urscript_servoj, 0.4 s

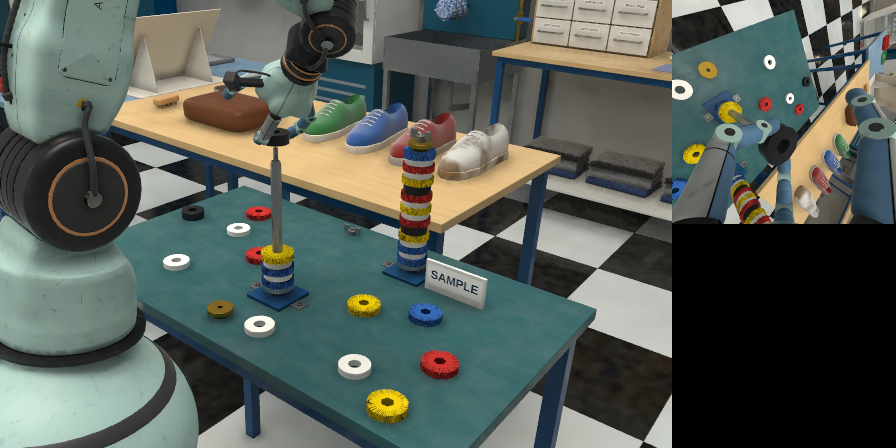R joints 6 3 126 55 54 -80, 376 126 308, 13 65 -75, 78 40 48, 81, tips 0 -14 146, 71 41 147, -43 25 147. Torso joints 279. Base. Camera -340 -626 612, 70 58 -41, 65 -76 2
servoj([0.1062, 0.0594, 2.2031, 0.9680, 0.9500, -1.3977])
rq_move(110)
set_thumb([0.000, -0.014, 0.146])
set_index([0.071, 0.041, 0.147])
set_middle([-0.043, 0.025, 0.147])
set_torso([0.279])
set_base([0.000, 0.000, 0.0000])

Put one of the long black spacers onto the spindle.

servoj([0.1007, 0.0811, 2.2118, 0.9778, 0.9198, -1.4827])
rq_move(136)
set_thumb([0.000, -0.011, 0.145])
set_index([0.071, 0.040, 0.146])
set_middle([-0.037, 0.020, 0.147])
set_base([0.000, 0.000, -0.0001])
